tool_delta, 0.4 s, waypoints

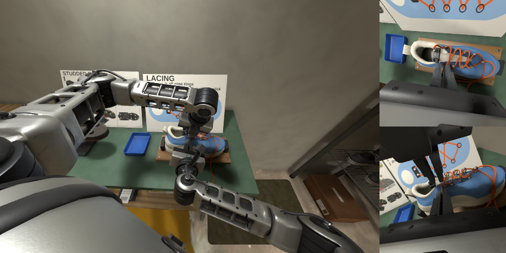R -6 421 324, 2 31 95, 96 25 -11, 3. L 1 387 356, -21 92 33, 96 25 -11, 9. Base. Head 28 45. Camera 530, 0 70 71, 100 0 0

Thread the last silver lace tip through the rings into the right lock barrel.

R505507483507464486497 L479509519493463486504
